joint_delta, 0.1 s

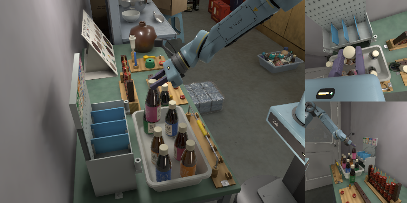R joints -17 31 -39 115 124 34 44, 655 -111 300, 83 -7 -55, -8 -100 0, 27. Torso joints 574. Base. Camera 781 545 726, -15 -78 -61, -98 20 -2

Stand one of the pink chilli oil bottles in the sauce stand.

R569464567440347462615492 B500500500
